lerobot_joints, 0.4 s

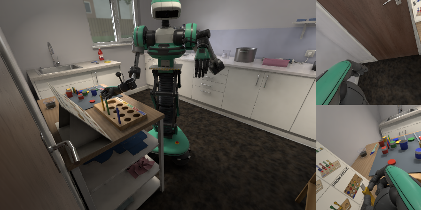R joints 22 6 -21 80 -55 -96 154, 548 -325 971, 72 -48 -50, -54 -84 3, 3, tips 18 33 107, 18 58 108, 7 44 65, -10 42 58, -22 41 52. L joints 19 40 0 132 39 -104 27, 420 267 1128, 0 0 -100, -100 0 0, 96, tips 15 12 123, 21 -106 124, 4 -106 125, -13 -107 122, -28 -104 102. Torso joints 377. Base. Camera 1271 239 1347, -86 -22 -46, -23 97 -3
{"right_j1.pos": 22.0, "right_j2.pos": 6.4, "right_j3.pos": -20.8, "right_j4.pos": 80.0, "right_j5.pos": -54.9, "right_j6.pos": -96.2, "right_j7.pos": 154.1, "right_grip.pos": 3, "right_thumb_x.pos": 17.6, "right_thumb_y.pos": 33.3, "right_thumb_z.pos": 106.6, "right_index_x.pos": 18.2, "right_index_y.pos": 58.1, "right_index_z.pos": 108.4, "right_middle_x.pos": 6.8, "right_middle_y.pos": 43.9, "right_middle_z.pos": 65.1, "right_ring_x.pos": -10.4, "right_ring_y.pos": 41.8, "right_ring_z.pos": 58.0, "right_little_x.pos": -22.2, "right_little_y.pos": 41.1, "right_little_z.pos": 52.3, "left_j1.pos": 18.8, "left_j2.pos": 40.3, "left_j3.pos": 0.4, "left_j4.pos": 132.4, "left_j5.pos": 39.3, "left_j6.pos": -103.9, "left_j7.pos": 26.6, "left_grip.pos": 100, "left_thumb_x.pos": 15.0, "left_thumb_y.pos": 12.0, "left_thumb_z.pos": 123.1, "left_index_x.pos": 21.1, "left_index_y.pos": -105.7, "left_index_z.pos": 124.2, "left_middle_x.pos": 4.0, "left_middle_y.pos": -106.2, "left_middle_z.pos": 125.3, "left_ring_x.pos": -12.6, "left_ring_y.pos": -106.9, "left_ring_z.pos": 121.5, "left_little_x.pos": -28.2, "left_little_y.pos": -104.4, "left_little_z.pos": 102.2, "t1.pos": 376.8, "forward.pos": 0.0, "left.pos": 0.0, "turn_left.pos": 0.0}

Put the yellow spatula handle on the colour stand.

{"right_j1.pos": 21.9, "right_j2.pos": 6.0, "right_j3.pos": -20.8, "right_j4.pos": 78.1, "right_j5.pos": -55.0, "right_j6.pos": -95.2, "right_j7.pos": 155.7, "right_grip.pos": 0, "right_thumb_x.pos": 17.7, "right_thumb_y.pos": 36.6, "right_thumb_z.pos": 105.3, "right_index_x.pos": 18.6, "right_index_y.pos": 54.2, "right_index_z.pos": 106.3, "right_middle_x.pos": 6.7, "right_middle_y.pos": 43.9, "right_middle_z.pos": 65.1, "right_ring_x.pos": -10.6, "right_ring_y.pos": 42.3, "right_ring_z.pos": 57.6, "right_little_x.pos": -21.8, "right_little_y.pos": 41.1, "right_little_z.pos": 52.3, "left_j1.pos": 18.8, "left_j2.pos": 40.3, "left_j3.pos": 0.4, "left_j4.pos": 132.3, "left_j5.pos": 39.3, "left_j6.pos": -104.0, "left_j7.pos": 26.6, "left_grip.pos": 100, "left_thumb_x.pos": 15.0, "left_thumb_y.pos": 12.0, "left_thumb_z.pos": 123.1, "left_index_x.pos": 21.1, "left_index_y.pos": -105.7, "left_index_z.pos": 124.2, "left_middle_x.pos": 4.0, "left_middle_y.pos": -106.2, "left_middle_z.pos": 125.3, "left_ring_x.pos": -12.6, "left_ring_y.pos": -106.9, "left_ring_z.pos": 121.5, "left_little_x.pos": -28.2, "left_little_y.pos": -104.4, "left_little_z.pos": 102.2, "t1.pos": 376.8, "forward.pos": 0.1, "left.pos": -0.1, "turn_left.pos": 0.0}
